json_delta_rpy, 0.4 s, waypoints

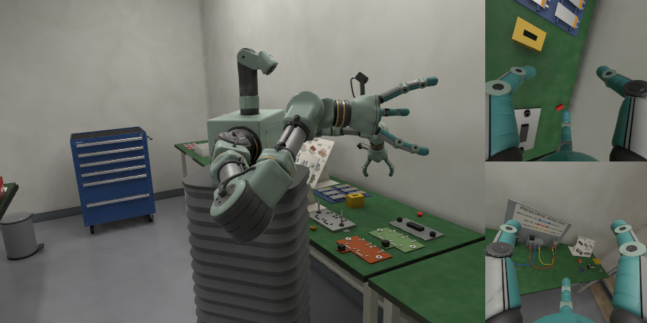R 505 -242 1387, 94 32 -7, 33 -94 3, 142, tips 0 -82 147, 71 41 147, -71 41 147. L 399 678 1008, 3 51 -86, -7 86 51, 105, tips 0 60 147, 52 -30 146, -53 -30 147. Base. Camera 457 -1120 1504, -37 90 -24, 93 37 -6

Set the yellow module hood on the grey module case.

{"right": {"position": {"x": 0.2, "y": -0.1, "z": 0.0}, "rotation": {"roll": 0.1, "pitch": 0.0, "yaw": 0.0}}, "left": {"position": {"x": -70.5, "y": 10.2, "z": -80.5}, "rotation": {"roll": 6.9, "pitch": 4.3, "yaw": 30.6}, "thumb": {"thumb_x": 0.0, "thumb_y": 0.5, "thumb_z": -0.1}, "index": {"index_x": -0.3, "index_y": 0.1, "index_z": -0.3}, "middle": {"middle_x": 0.7, "middle_y": 0.2, "middle_z": -0.6}}, "base": {"forward": 0.1, "left": -0.1, "turn_left": 0.0}}
